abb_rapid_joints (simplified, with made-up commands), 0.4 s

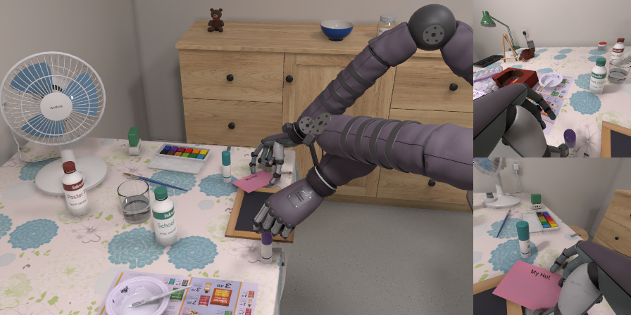R joints -16 51 -30 94 20 -6 30, 727 -269 16, 29 38 -88, 73 -68 -4, 44, tips 15 1 139, 15 84 141, 7 35 80, -9 33 70, -22 31 62. L joints 26 45 54 101 75 -60 -56, 663 89 129, 30 -32 -90, -73 -69 0, 27, tips 15 -12 140, 15 -72 141, 7 -35 80, -9 -32 70, -22 -32 62. Torso joints 450. Camera 586 896 785, 16 -84 -52, -99 -17 -2
T_ROB_R: MoveAbsJ [-16.1,50.9,-29.6,94.4,19.8,-6.1,30.0], v10, fine, tool0;
T_ROB_R: g_MoveTo 43.5;
T_ROB_R: Set_thumb [15.2,0.8,139.3];
T_ROB_R: Set_index [15.2,83.6,140.5];
T_ROB_R: Set_middle [6.7,34.9,79.8];
T_ROB_R: Set_ring [-8.9,32.6,70.0];
T_ROB_R: Set_little [-22.3,31.4,62.3];
T_ROB_L: MoveAbsJ [25.9,45.1,53.6,101.2,75.0,-59.6,-55.7], v10, fine, tool0;
T_ROB_L: g_MoveTo 27.1;
T_ROB_L: Set_thumb [15.0,-11.6,139.7];
T_ROB_L: Set_index [15.2,-72.3,140.8];
T_ROB_L: Set_middle [6.6,-35.0,79.8];
T_ROB_L: Set_ring [-8.9,-32.3,70.2];
T_ROB_L: Set_little [-22.2,-32.0,62.5];
Set_torso [449.9];

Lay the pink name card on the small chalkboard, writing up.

T_ROB_R: MoveAbsJ [-16.0,51.0,-29.5,94.3,19.8,-6.0,30.1], v10, fine, tool0;
T_ROB_R: g_MoveTo 21.8;
T_ROB_R: Set_thumb [15.2,7.0,139.6];
T_ROB_R: Set_index [15.3,75.2,139.6];
T_ROB_R: Set_middle [6.8,35.0,73.1];
T_ROB_R: Set_ring [-8.9,32.7,63.8];
T_ROB_R: Set_little [-22.3,33.3,57.4];
T_ROB_L: g_MoveTo 26.7;
T_ROB_L: Set_thumb [15.1,-11.6,139.7];
T_ROB_L: Set_index [15.4,-72.7,140.5];
T_ROB_L: Set_middle [6.6,-35.0,79.7];
T_ROB_L: Set_ring [-8.9,-32.4,70.2];
